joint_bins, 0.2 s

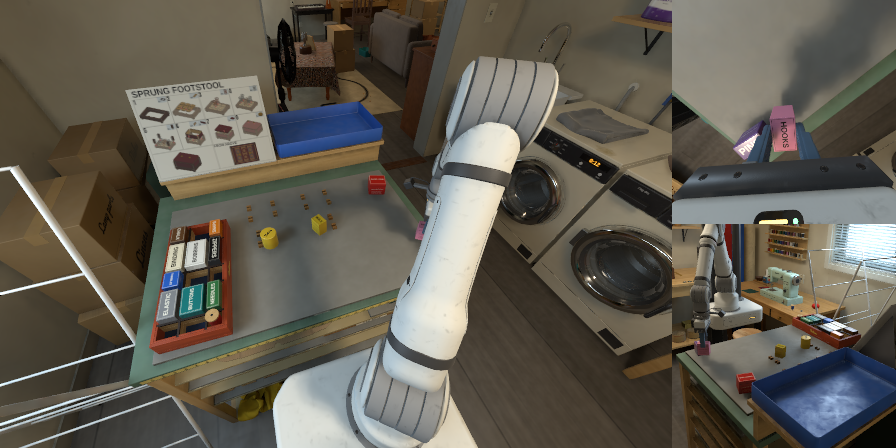R joints 39 31 109 0 40 -94, 453 -318 97, 1 0 -100, 81 -58 0, 32. Torso joints 544. Base. Camera 0 126 715, 65 -20 -73, -30 -95 0

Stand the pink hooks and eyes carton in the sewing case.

120 113 135 128 135 145 67 128 128 128 128
